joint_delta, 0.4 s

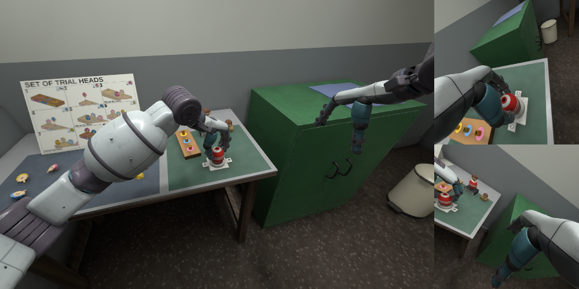R joints 51 111 -13 128 84 -50 42, 593 -441 199, 0 0 -100, 100 0 0, 119, tips 21 -14 152, 30 130 154, 6 130 155. L joints 96 21 -56 103 55 -79 16, 741 -110 63, 0 -1 -100, -63 78 -1, 45, tips 21 -25 153, 34 -91 155, 9 -90 154. Torso joints 292. Base. Camera 260 -17 474, 78 -15 -61, -19 -98 0

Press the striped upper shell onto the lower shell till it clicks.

L498499496500494499501485t504465490i498519495m500517495 B500500500
